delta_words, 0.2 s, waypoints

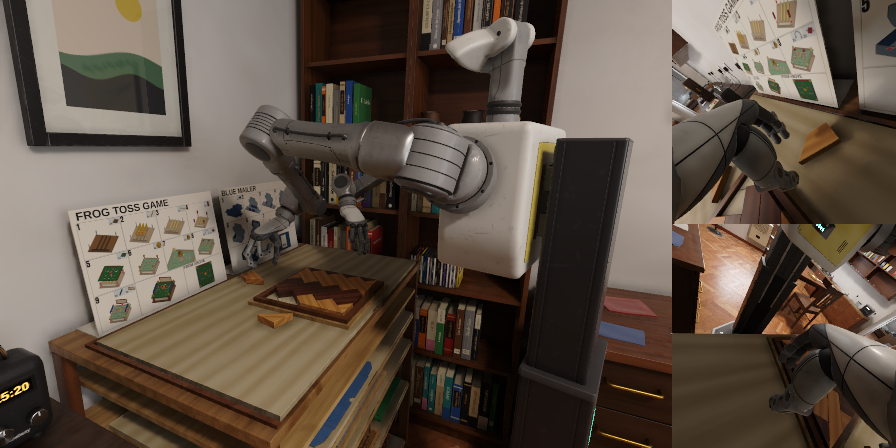R 80 344 1180, 1 100 -3, 32 -3 -95, 53, tips 13 16 134, 26 86 135, 7 86 135, -11 44 71. L -223 359 1066, -2 100 -2, 83 3 56, 53, tips 13 -16 134, 25 -85 135, 6 -86 135, -11 -43 71. Base. Camera 449, 0 22 98, 100 -1 0

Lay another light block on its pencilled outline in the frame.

R right 0 open 1t500500500i500500500m500500500r500500500 L left 34 up 1 away 8 tipaway 0 close 1t500500500m500500500r500500500 B500500500
